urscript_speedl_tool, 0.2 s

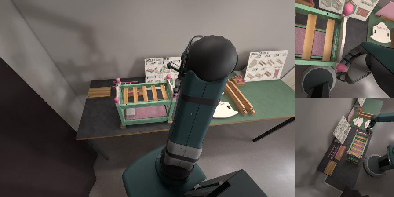R 172 556 506, -28 80 -53, 38 60 70, 23, tips 15 27 124, 21 65 125, 4 66 125. Base. Camera 895, 0 77 64, 100 0 0

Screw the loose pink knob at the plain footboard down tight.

speedl(in_tool([-0.006, 0.001, 0.002, 0.00, 1.32, 1.75]), a=5)
rq_move(232)
set_thumb([0.000, 0.000, 0.000])
set_index([0.000, 0.000, 0.000])
set_middle([0.000, 0.000, 0.000])
set_base([0.000, 0.000, 0.00])
